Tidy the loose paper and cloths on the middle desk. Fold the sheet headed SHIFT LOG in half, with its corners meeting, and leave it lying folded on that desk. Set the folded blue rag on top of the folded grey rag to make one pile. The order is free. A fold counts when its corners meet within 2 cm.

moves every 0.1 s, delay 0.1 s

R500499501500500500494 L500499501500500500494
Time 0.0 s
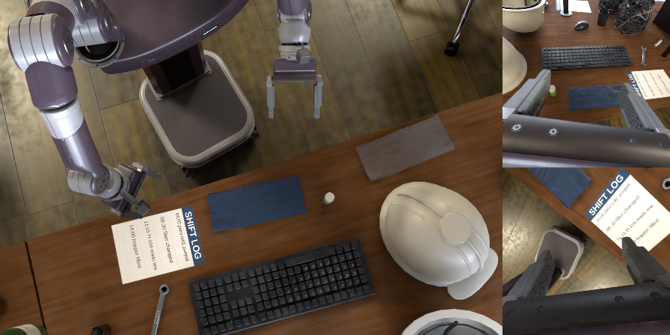C578 R435793296529596500459512410094e412688344 L524772338502547412400505501094e504683413

R507496500497504500500 L500500495
R519492499492510500490 L500500485501498501489
R534487499488514499500 L501501474503497501500
R547482499485517498490 L502502465504497502489
R554479498483519494500 L502503458504496502500
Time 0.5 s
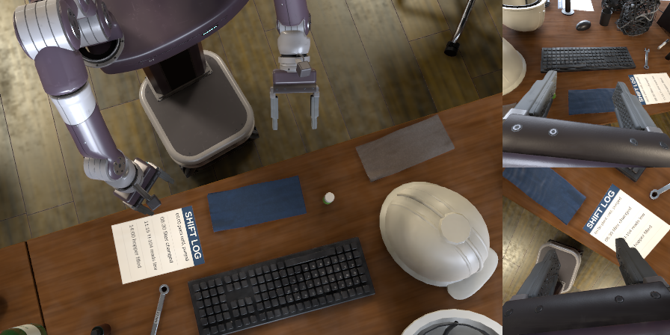C578 R448789295527594480443499418068e417684352 L524773328504550413400504498068e504684407

R557478497481520490490 L502503455503496502491
R557477497482520486500 L501502454503496502500
R556477498483519483494 L502502457504496502494
R549478499486516482500 L501501464504496502500
R539481500489511483500e510509512 L501501474503497501500
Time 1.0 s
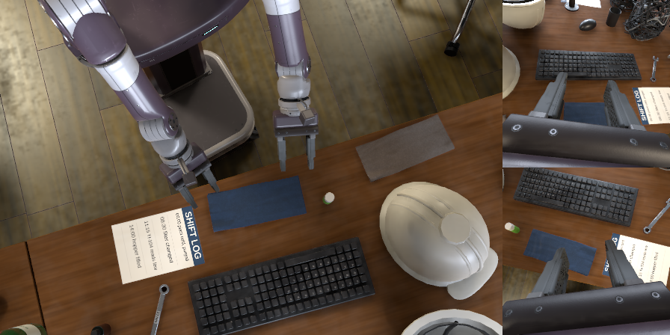C578 R476778292534575443418494443052e427683361 L525775305508556418400500491053e504689394

R524487501492506488500 L500499485501498500500
R511494501496502494500 L499499494
L499499499500499500500
hold
L500499501
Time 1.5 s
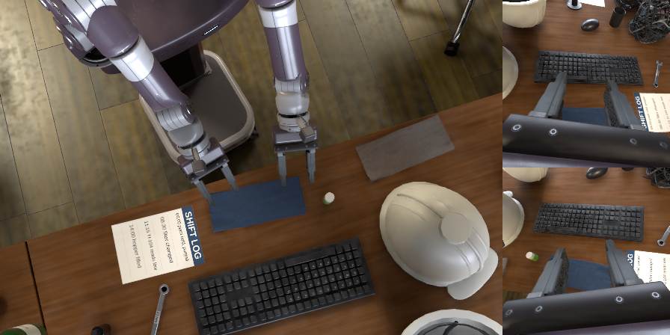C578 R482775292538567437415500448052e429685363 L525775301509557419401500489053e503691392

hold
hold
hold
R499498502 L499498502
hold
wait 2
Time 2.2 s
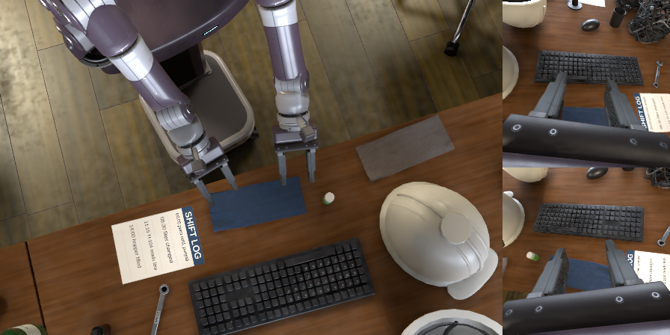C578 R482775292538567437415500448052e428685363 L525775301509557419401500489053e503690392

L500499501
R499501501 L500501501
R499504501e500505500 L500504501e501505499
R499509501e499511500 L499509501e501510499
R499514501e499516500 L499514501e500515500
R499518501e500519500 L499518501e500519500
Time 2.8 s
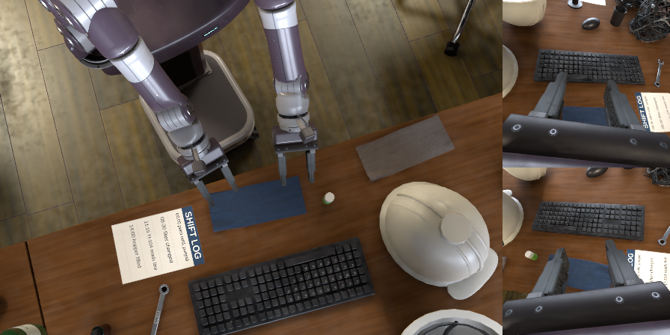C578 R482779292538567437415500448052e428689363 L526779301509557419401500489053e503694392

R500522501e501522499 L500522501e501523499
R500527501e502526498 L500526501e502525497
R500525501e501525498 L499526501e501525498
R499523501e500524499 L499524501e500524499
R499522501e500523500 L499521501e500523500
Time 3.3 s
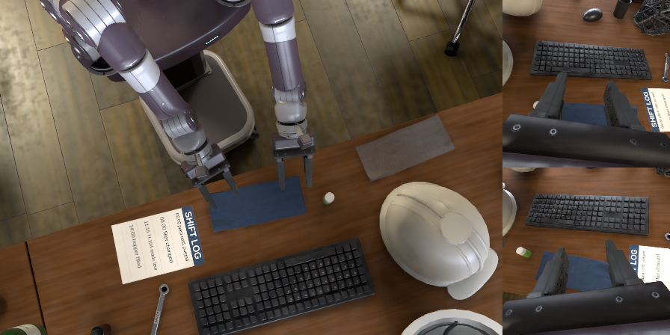C578 R482792292538567437415500448052e429701363 L526792301509557419401500489053e503706391

R499523501e500524499 L499522501e501524500
R499523501e500524499 L499523501e500524500
R499522501e500523499 L500522501e501523500
R500521501e500522500 L500520501e500522500
R500521501e500522500 L500520501e500522500
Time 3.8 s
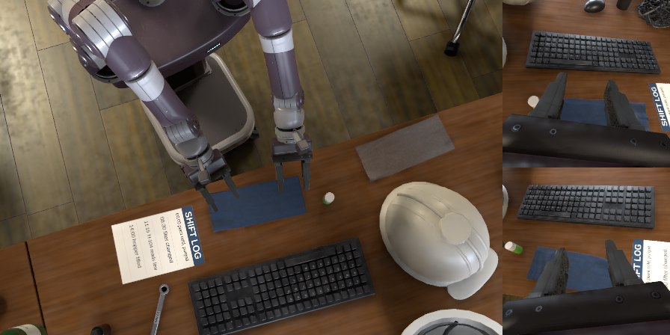C578 R482804292538567437415500448052e429713363 L526804301509557419401500489053e504719391

R499521501e500523499 L499521501e500523500
R499522501e500523499 L499523501e500524499
R499522501e500523499 L499522501e500523499
R500520501e500522500 L500520501e500521500
R500519501e500521500 L500519501e500521500
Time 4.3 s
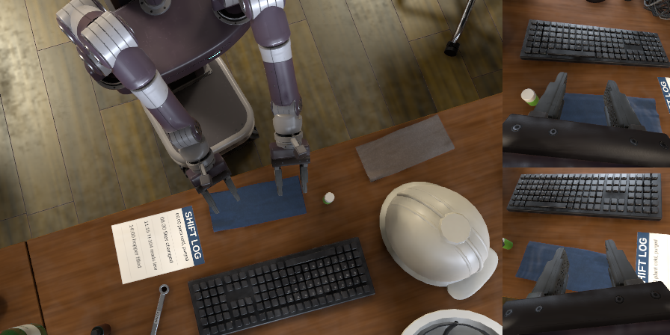C578 R482816292538567437415500448052e429725363 L526816301509557419401500489053e503730391

R500519501e500521500 L499519501e500521500
R499521501e500522499 L499521501e500522500
R499522501e500523499 L499521501e500523500
R499522500e500523499 L500521501e501523500
R500521501e500523499 L500521501e501523499
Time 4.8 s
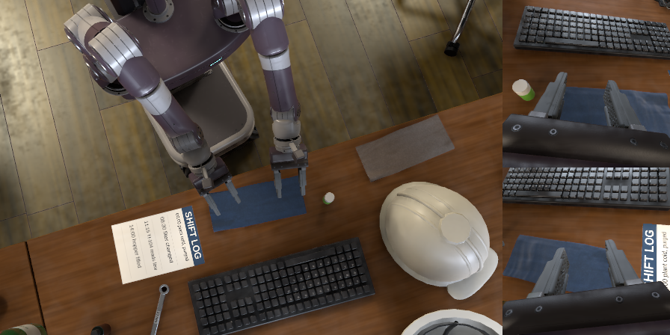C578 R482827292538567437415500448052e429736363 L526827302509557419401500489053e503741391

R500521501e500522500 L500522501e501523499
R499518501e499520500 L499518500e500521501
R499514501e498518501 L499514501e499518503
R499509501e498513501 L499509501e499513502
R500503500
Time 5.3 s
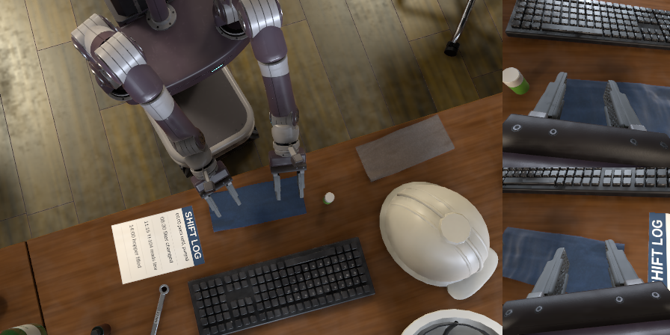C578 R482836293538567437415500448052e428746363 L525836302509557419401500489053e503751392

R500500500
hold
hold
hold
R498510501500500499500 L499510500
R496520500 L498520499
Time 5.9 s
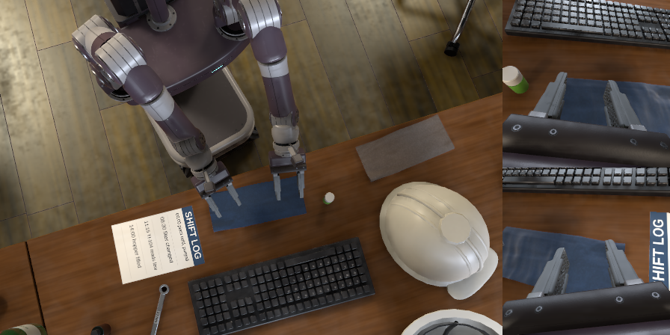C578 R482838292539567437415500448052e428747363 L525837301509557419401500489053e503752391

R495525500 L497525499
R495523500 L498523500
R497518501 L498519501
R498514501 L499514500
R499512501 L499512501
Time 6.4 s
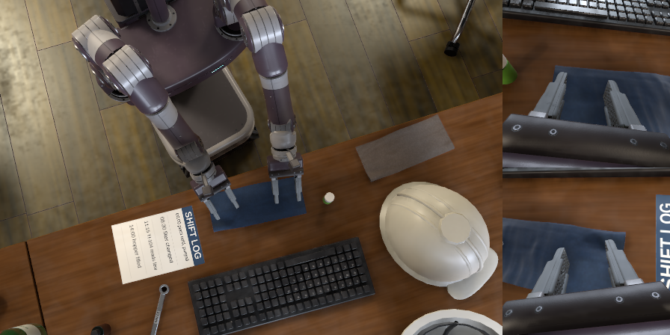C578 R480848292539567437415500448052e431754359 L525848301509558419401500489053e505759386

R499511501 L499510501
R500506501 L499506501
L500503501500501500500
R499505501
hold
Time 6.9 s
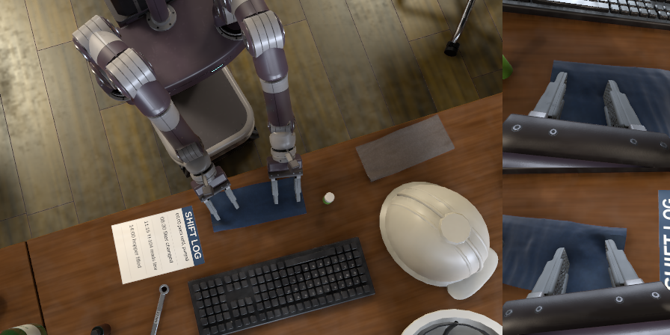C578 R480850292539566436415500448052e432755358 L525851301509557418401500490053e506761384

R500505502502501500490 L499503500501500500490
R501504503 L497503500
R503503504502500500490 L495502500501500501490
R505503504 L494502500
R505503504501500500490 L494502500501500500490
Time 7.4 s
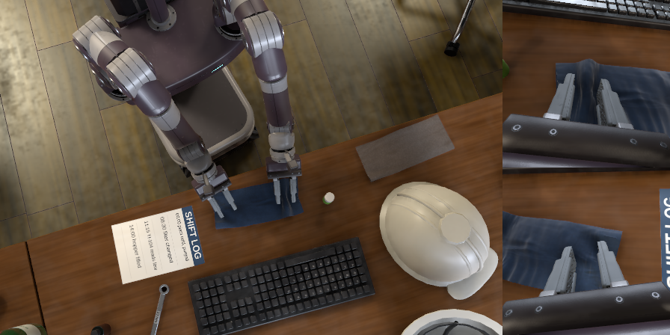C578 R481850293539566436414500448033e432755359 L523850301509557418401500489033e505761384

R505503504 L493502501
R505503505501500500490 L493502501501500500490
R506503505 L493502500
R505503505501499501494 L494502500501500501493
R504502504501499501494 L494502500501500501493
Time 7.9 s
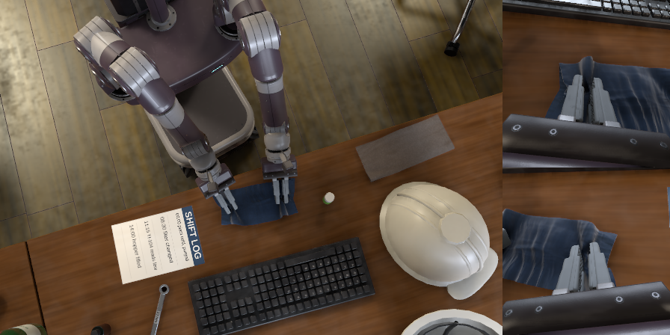C578 R484850294539566435414500448005e434755359 L520851300509557418401500489006e503760384

R504502504501500500495 L494502500
hold
R501501502 L498501501
R500493501 L499493501
R500482501 L499482501500500500500
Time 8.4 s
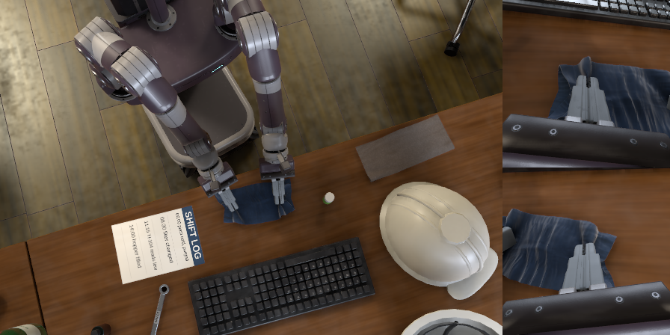C578 R485850295539566436414500449003e434755360 L519850300509558419401500489004e502760385

R500468501 L499468501
R499461502 L499460502
R499458502 L500458502
R500459501 L500459501
R500463500 L500463500
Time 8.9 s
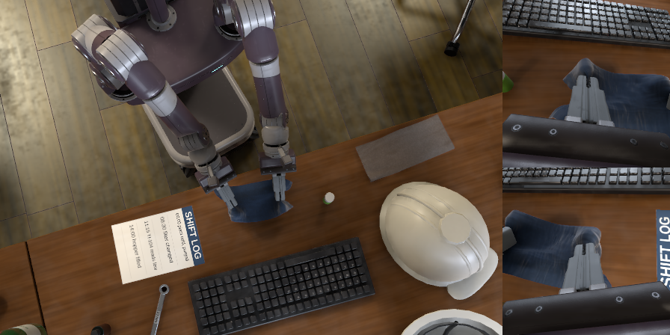C578 R485831295539566436414500449003e428743366 L519831300509557418401500489004e499749394

R500470500 L500470500
R500482500 L500482500
hold
hold
hold
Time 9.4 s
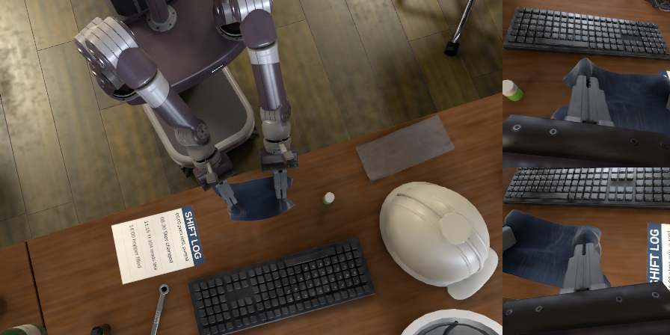C578 R485823295539566436414500449003e425739368 L519823300509557418401500489004e498745398

hold
hold
L499499501
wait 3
R510499504500498499500 L509500504
R522499507499496499500 L521500508500498500500
R537500512498493498500 L537500513500497500500
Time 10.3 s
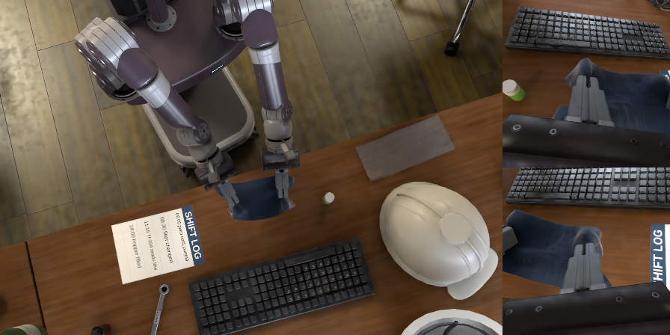C578 R489823296541566437416500446003e427739368 L523824302510557419401500488004e500745398

R548500515498491497500 L548500516500496500500
R554499518498490497500 L555501519500495500500
R557498518497489497500 L557500520500494500500
R558498518497489496500 L557500520500494500500
R558498519497489496500 L558500519500494499500
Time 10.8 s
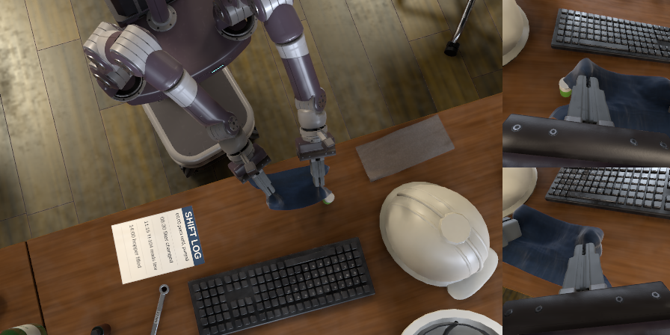C578 R516824304553561442426501433003e440745366 L550824311516557420402499480004e511746400

R557498519497489496500 L557500519500495499500
R557498518497489496500 L557499519500495499500
R557498518497489496500 L557499519500494500500
R558498519497489496500 L557499519500494500500
R558498519497489496500 L557500519500494499500
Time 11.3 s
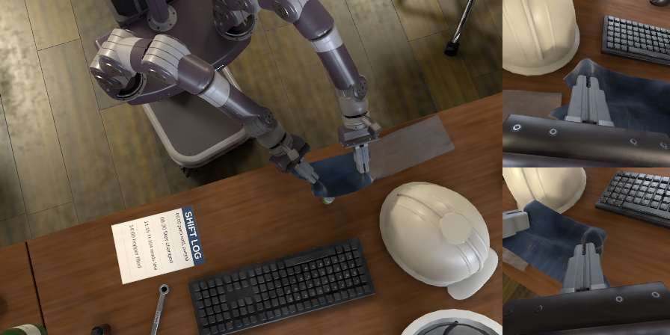C578 R546824312566556450439501421003e455755366 L580825320523558422404499471004e525750402

R557499518497490496500 L556501519500494499500
R553502517497490496500 L552505518500495499500
R547507516497491496500 L546509517500495499500
R539514514498494497500 L538515514
R532521512 L530520511
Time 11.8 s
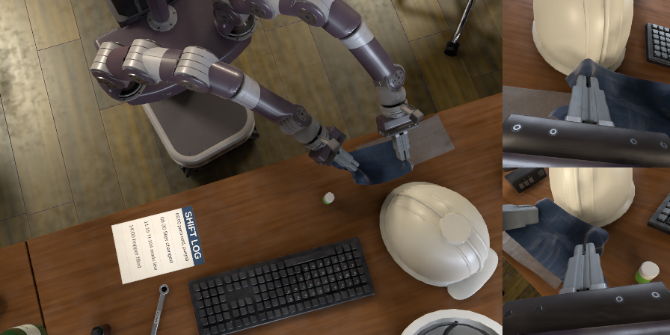C578 R572828320576550458451500413003e469769366 L607829329529558424407500464004e539760403

R526526511 L524525509
R522528510 L521526508
R518524508 L516520507
R515521506 L513512506
R513519505 L511507506
